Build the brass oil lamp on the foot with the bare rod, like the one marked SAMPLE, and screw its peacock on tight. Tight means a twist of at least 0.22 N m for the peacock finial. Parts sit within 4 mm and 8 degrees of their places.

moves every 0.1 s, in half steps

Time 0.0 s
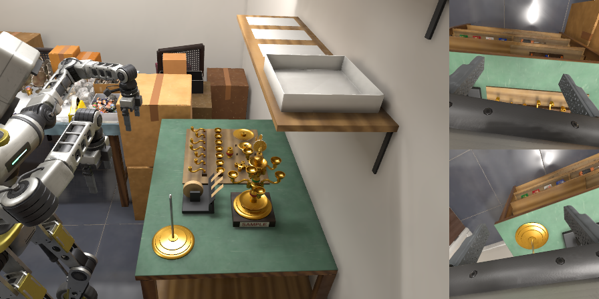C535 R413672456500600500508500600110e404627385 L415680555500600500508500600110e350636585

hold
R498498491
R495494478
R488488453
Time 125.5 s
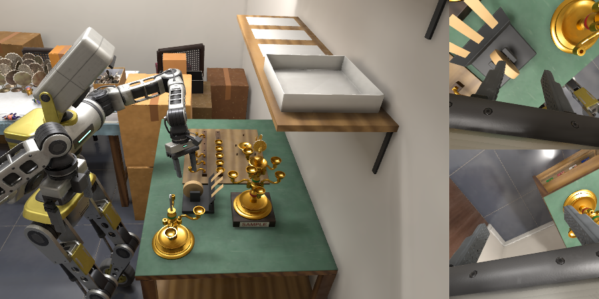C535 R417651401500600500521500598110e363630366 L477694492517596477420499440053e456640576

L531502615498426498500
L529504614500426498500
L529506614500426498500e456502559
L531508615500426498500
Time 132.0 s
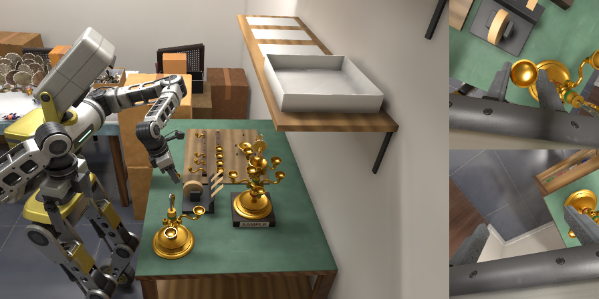C535 R417651401500600500521500598110e363630366 L469688479536593507531496405037e461633544

L473510416498510500500
L485520447
L493524479
L499516496
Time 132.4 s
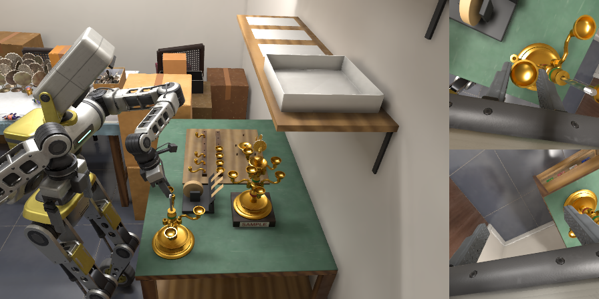C535 R417651401500600500521500598110e363630366 L464691465537593505525495403037e460635532

hold
hold
hold
hold
L503500505
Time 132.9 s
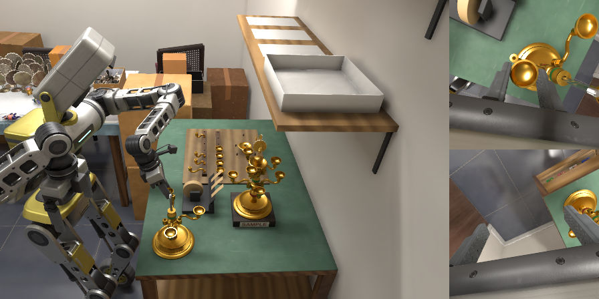C535 R417651401500600500521500598110e363630366 L464692465537593504525495403037e460635532

L505502509
L505502509
L507502509
L507502509
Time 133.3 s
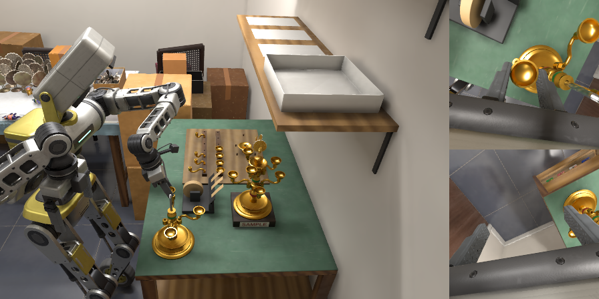C535 R417651401500600500521500598110e363630366 L465693467537593504525495403037e461636534

L505502509
L505502509
L505504509
L505504509502500500500
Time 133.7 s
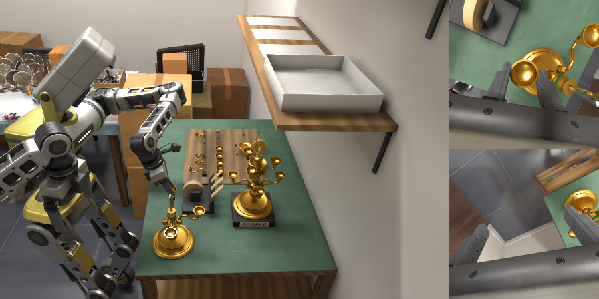C535 R417651401500600500521500598110e363630366 L466694469537593504525495403037e461636536

L505504509
L505506507
L503508505
L502510502
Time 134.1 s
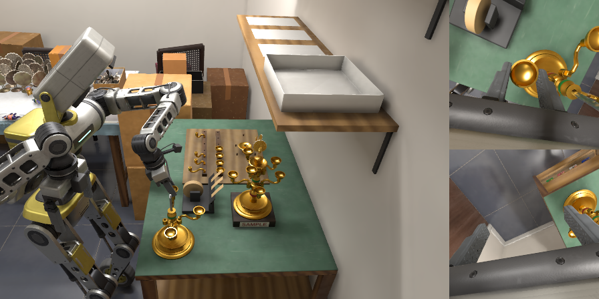C535 R417651401500600500521500598110e363630366 L467695470536593505525495403037e462637537

L500510500
L500510500
L500510500
L500510500
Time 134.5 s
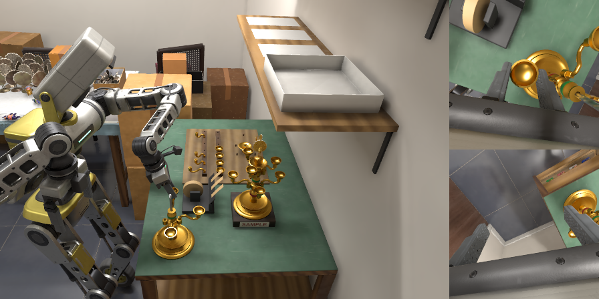C535 R417651401500600500521500598110e363630366 L467697470536593505525495403037e462638537

L500508500
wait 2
L500500500
hold
L500500500500500500514
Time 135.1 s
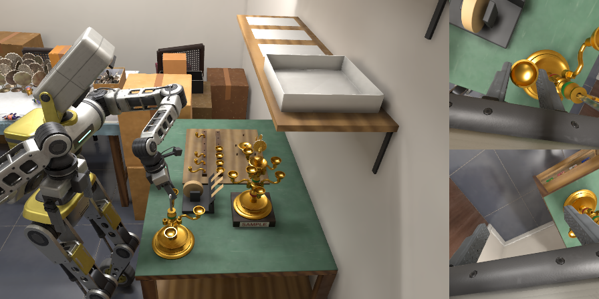C535 R417651401500600500521500598110e363630366 L467698470536593505525495403037e462638537

hold
hold
hold
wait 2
L496490499e496486497
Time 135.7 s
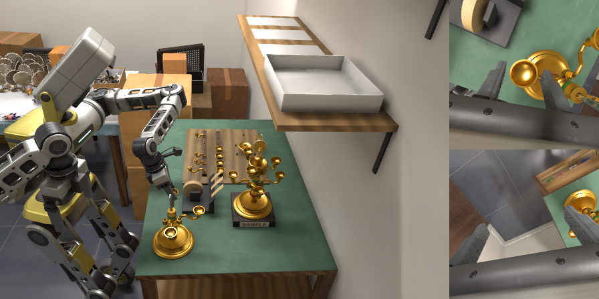C535 R417651401500600500521500598110e363630366 L467698470536593505525495403051e462638537

L491476503
L492464523
L498458548500502500477
L510468575500504502500
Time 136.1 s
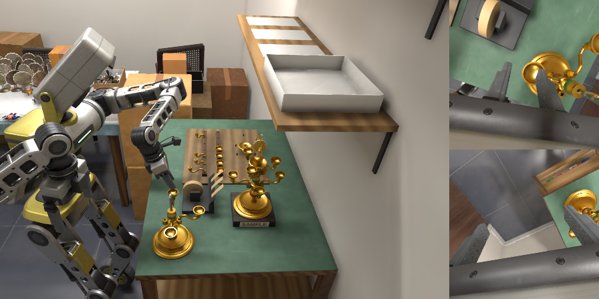C535 R417651401500600500521500598110e363630366 L466690477537593505524495403028e461634542

L519486592501506504500
L526498600501508504500
L528506598502508502500
L530512598502508502500
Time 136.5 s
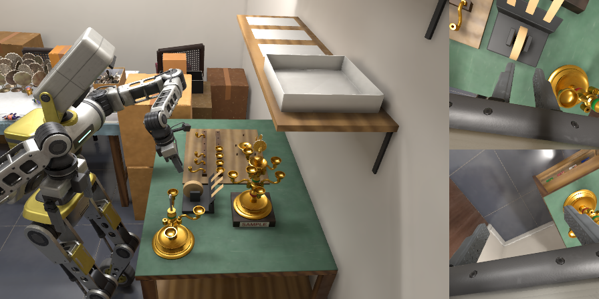C535 R417651401500600500521500598110e363630366 L472690498535594503519496402028e459635565

L532518597503508505500
L531524594503508505500
L531528592501508504500e455524588
L533534593502508502500e450522581
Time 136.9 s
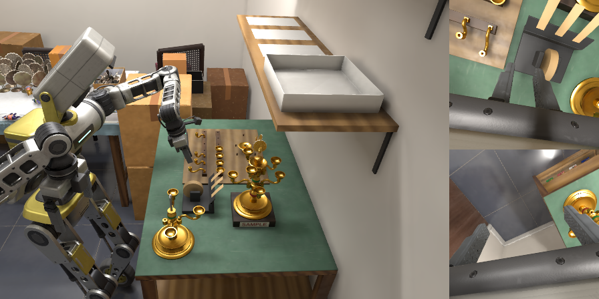C535 R417651401500600500521500598110e363630366 L479695518532595502513498401028e451641586

L534542589502508502500
L531552582504508503500
L530560574504508503500
L527568555502508502500
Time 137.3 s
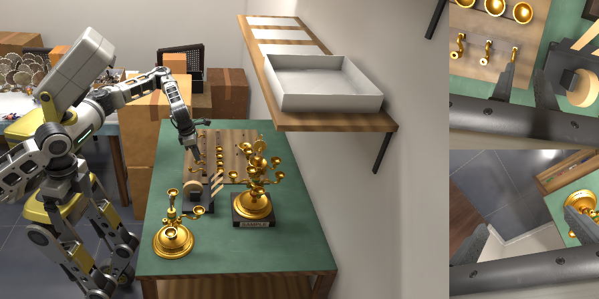C535 R417651401500600500521500598110e363630366 L486707535530595502507500400028e441647599

L522570538
L515556521
L507536507500500500500
L502516500
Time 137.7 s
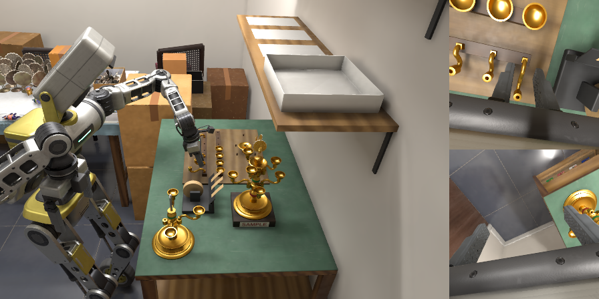C535 R417651401500600500521500598110e363630366 L488718539529596501505500400028e439652601

hold
hold
L502510498
L505522497
L504538499
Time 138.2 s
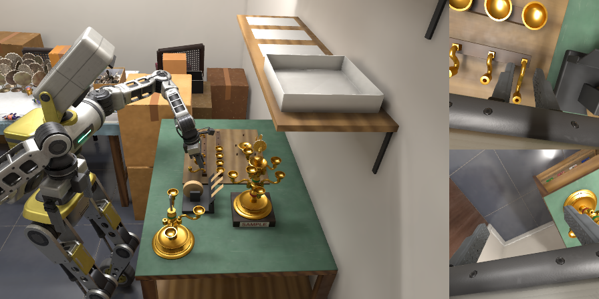C535 R417651401500600500521500598110e363630366 L489720539529596501505500400028e440653600

L506548499500500502500e512506490
L506542501e510508489
L504526501e505508495
L500514500
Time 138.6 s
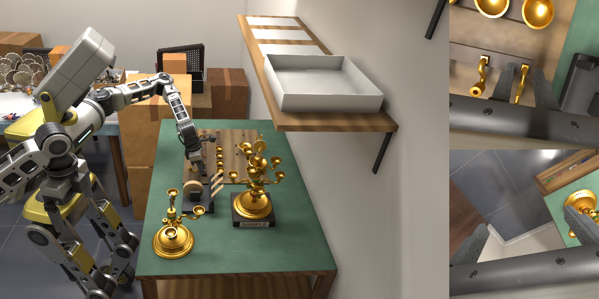C535 R417651401500600500521500598110e363630366 L490729539528596501505500400028e441655599

hold
hold
hold
L500500500500500500472
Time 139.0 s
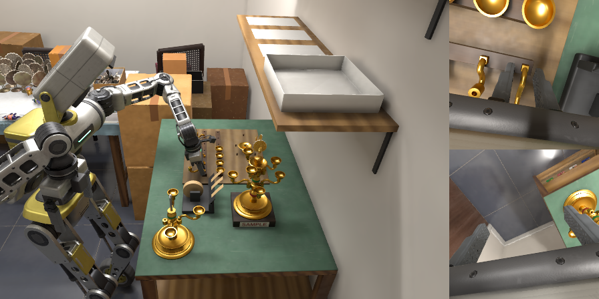C535 R417651401500600500521500598110e363630366 L490729539529596501505500400023e442655598

hold
hold
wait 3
L500488498
L498474498
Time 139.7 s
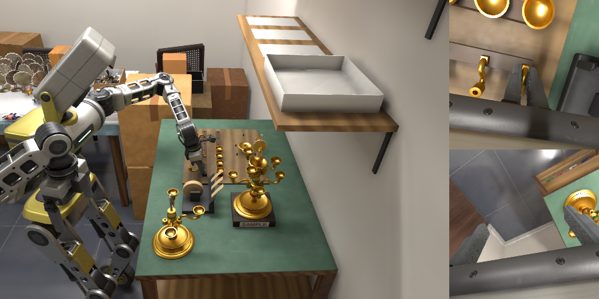C535 R417651401500600500521500598110e363630366 L490728539528596502505500400009e441654598

L493456493
L486440486
L470428471
L457424456
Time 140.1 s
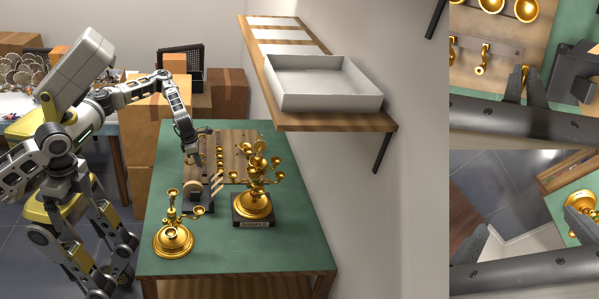C535 R417651401500600500521500598110e363630366 L485714534529596501505500400009e441651599

L451426443e523468473
L450428435e531462463
L451434429500498502500e537460451
L452438425
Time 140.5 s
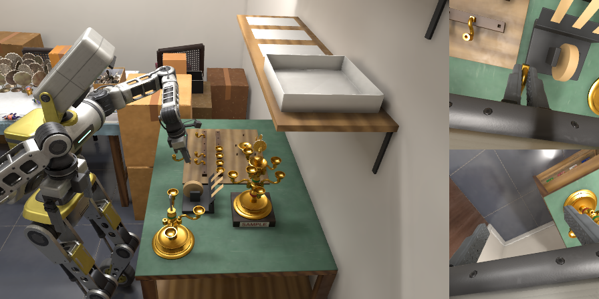C535 R417651401500600500521500598110e364630366 L476701522529596501506500400009e447643592

L454442421
L457448416500500502500
L460454410500498502500
L465458407
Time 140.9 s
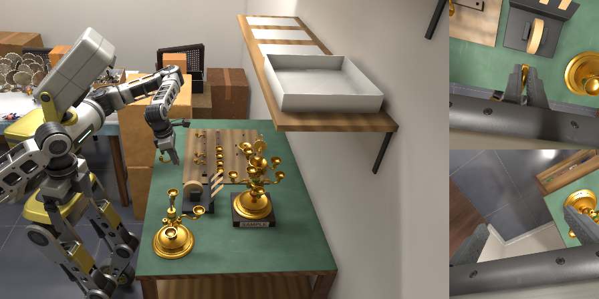C535 R417651401500600500521500598110e364630366 L465688501528596502507500400009e455636575

L470464404
L472470400500500502500e518468395
L479480397
L483490394500498502500
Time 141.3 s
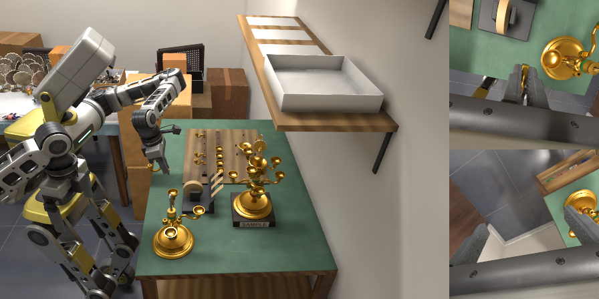C535 R417651401500600500521500598110e364630366 L460683480527596503507501400009e460629552

L490500393
L496512394
L503528397498500500500
L510542404
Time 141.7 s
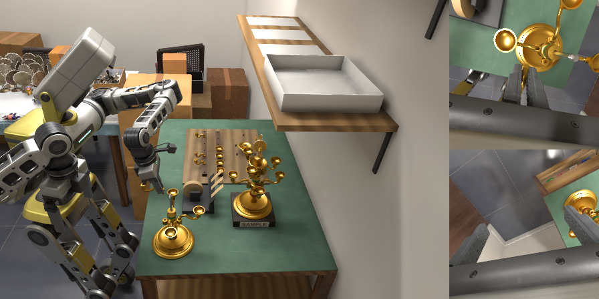C535 R417651401500600500521500598110e364630366 L459685460526597503508501400009e458630529

L513558423498500500500
L513568445
L509558471498500500500
L506540491
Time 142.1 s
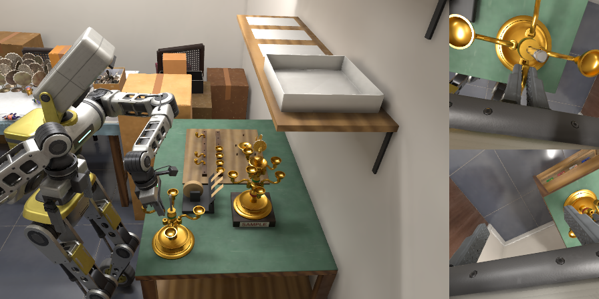C535 R417651401500600500521500598110e363630366 L461699447526597502509500400009e456638517

L502520498
hold
hold
hold
L502502502
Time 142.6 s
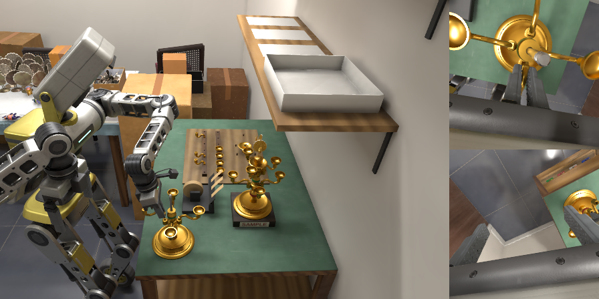C535 R417651401500600500521500598110e363630366 L461700447526597502509500400009e457639517

L502506502
L502510502502500500500
L502512502
L500512500
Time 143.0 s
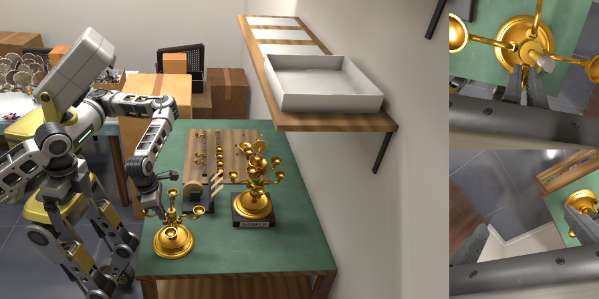C535 R417651401500600500521500598110e363630366 L461702447526597503509501400009e457640516

L500510500
L500510500
L502512500
L502512500
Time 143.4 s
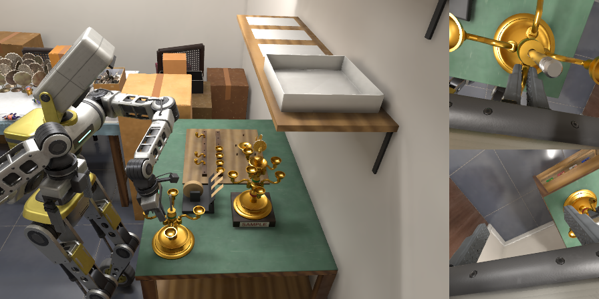C535 R417651401500600500521500598110e363630366 L461705447525597503509501400009e457641516

L502510500
L502508500
hold
hold
hold
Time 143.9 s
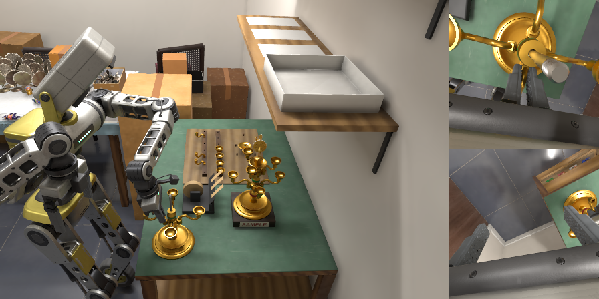C535 R417651401500600500521500598110e363630366 L461706447525597503509501400009e457642516

L502500500500500500513
hold
hold
L498500500
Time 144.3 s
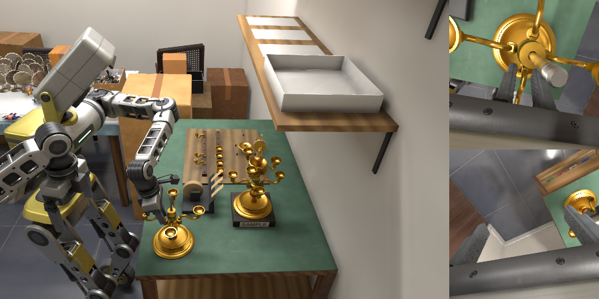C535 R417651401500600500521500598110e363630366 L461706447525597503509501400022e457642516

hold
hold
hold
L496486499
L491468503
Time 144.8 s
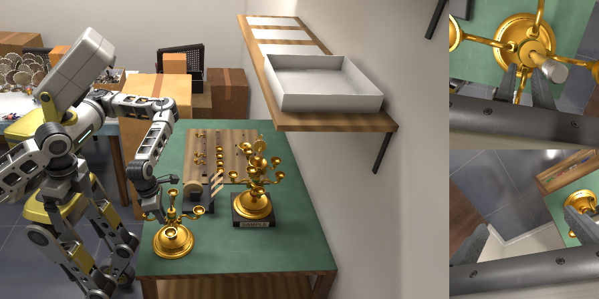C535 R417651401500600500521500598110e363630366 L461705447525597503509501400022e457642516

L483444515500498500500
L480428535500494500531
L485436566500488498500
L492454594500480498500
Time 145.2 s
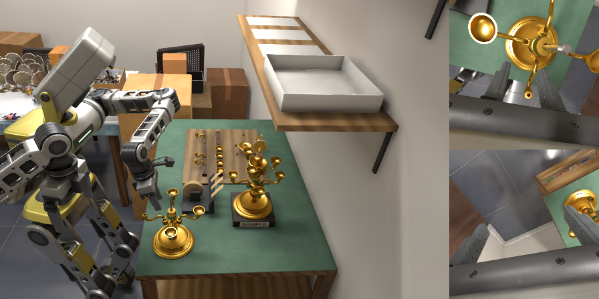C535 R417651401500600500521500598110e363630366 L457692455526596504513500401052e458634523

L500470609500470498500
L507482617502464498500
L513490618502462498500
L519496617502460498500e498488599
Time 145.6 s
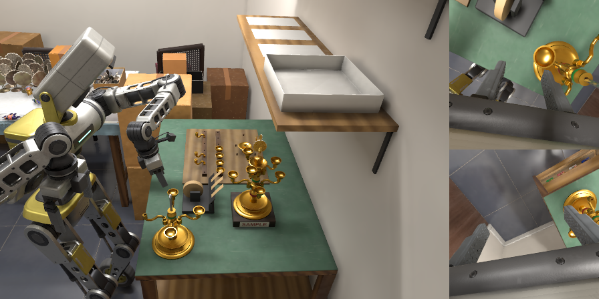C535 R417651401500600500521500598110e363630366 L459687479526596510536500407053e460630543

L525502618502460498500
L529506616502462498500
L531508615502462498500
L534510611502460498500
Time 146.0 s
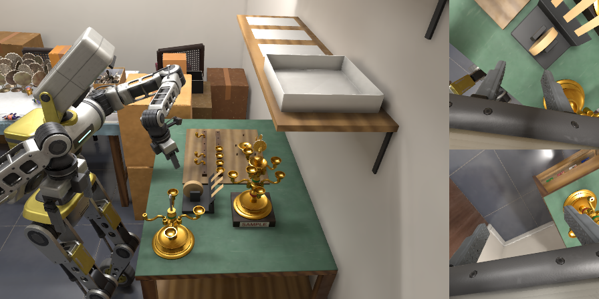C535 R417651401500600500521500598110e363630366 L464688500524596517558500419053e457631565

L538514610505462497500
L541516608504462499500
L543518605504462499500
L548520603502462498500e465520563
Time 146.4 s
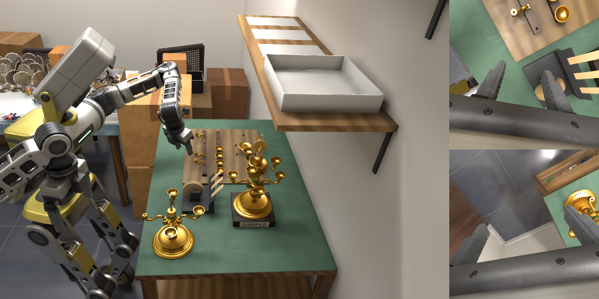C535 R417651401500600500521500598110e363630366 L473691527518595526581500442053e451635583

L550524602503462496500e467520553
L552524600503462496500e470520544
L553528596504464499500e476520534
L555530592504464499500e482516525
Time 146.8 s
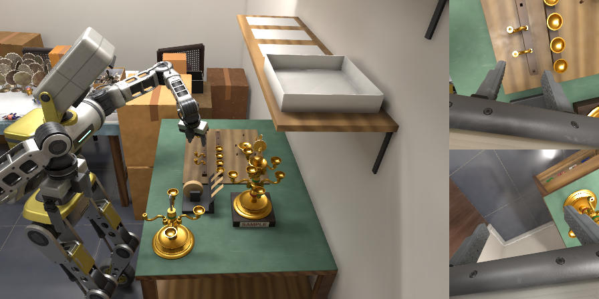C535 R417651401500600500521500598110e363630366 L483696546512594531593500464053e444640594

L558534591504464499500
L560538589504464499500
L561546585502466498500
L560552579502470498500
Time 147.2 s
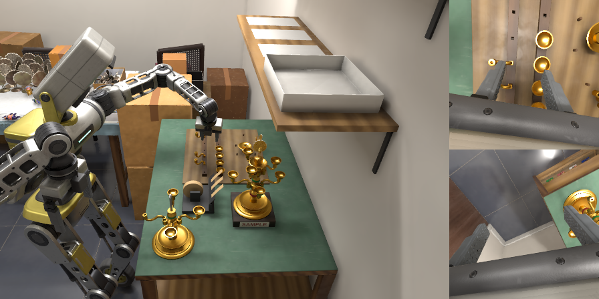C535 R417651401500600500521500598110e363630366 L497705568502593536600500493053e443644596

L551560569502478498500
L544564554502488498500
L527554533500494498500
L512538514
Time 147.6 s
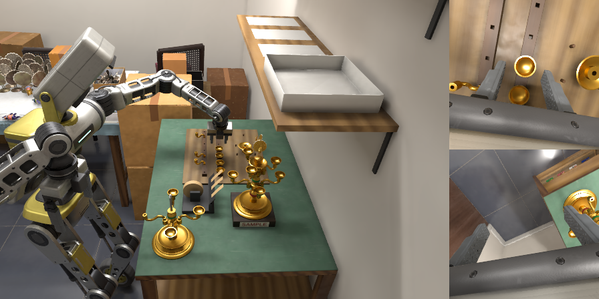C535 R417651401500600500521500598110e363630366 L506718580498593537600500505053e446649594

L504520503
hold
hold
hold
hold
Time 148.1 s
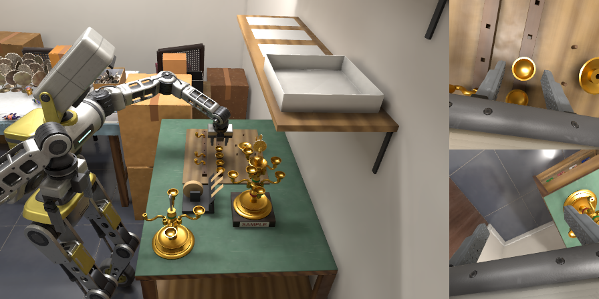C535 R417651401500600500521500598110e363630366 L506720581499593537600500505053e446650593

hold
L502508500
L502516500502500502500
L502528502
L501534504
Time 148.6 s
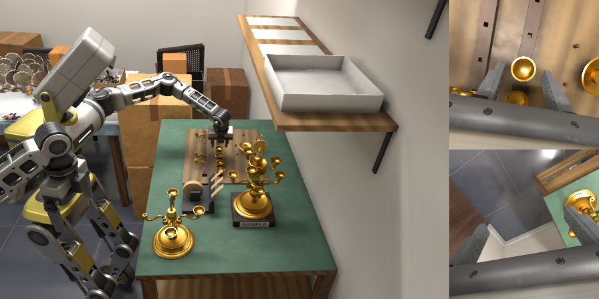C535 R417651401500600500521500598110e363630366 L507724581498593538600500505053e447652592

L499530506
L499520504
L500510502
hold
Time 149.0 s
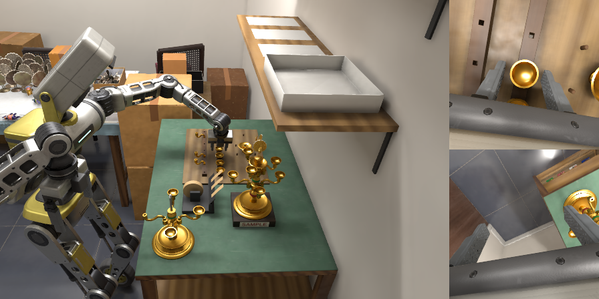C535 R417651401500600500521500598110e363630366 L507728582497593538600501505053e447654592

hold
hold
L500500500500500500460
L500500500500500500460
L500500500500500500462
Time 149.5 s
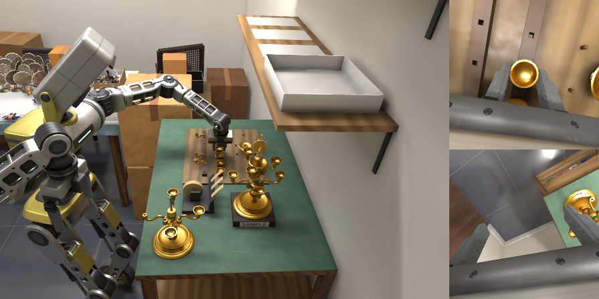C535 R417651401500600500521500598110e363630366 L507728582498593538600501505038e448654592

hold
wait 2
L500488500
L500472498
L497450491500502500500e493476507
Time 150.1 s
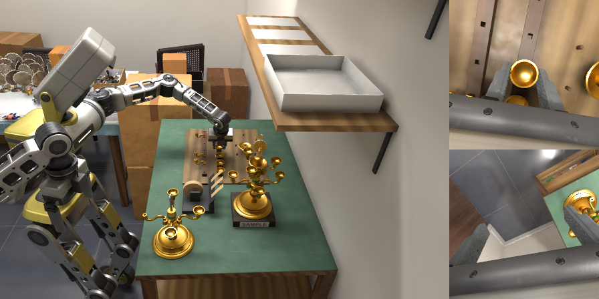C535 R417651401500600500521500598110e363630366 L507724581498593538600500505037e447653592

L491434482500504500500e492470509
L477428456500510500500e490466509
L467432432500520500500
L461442418502528502500
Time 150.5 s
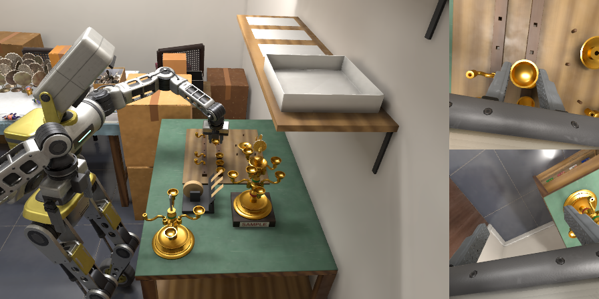C535 R417652401500600500521500598110e363630366 L503711572502593538600500496037e445646594

L460452414502534502500
L458462412502538500500
L458466412500540500500
L460470412500538502500
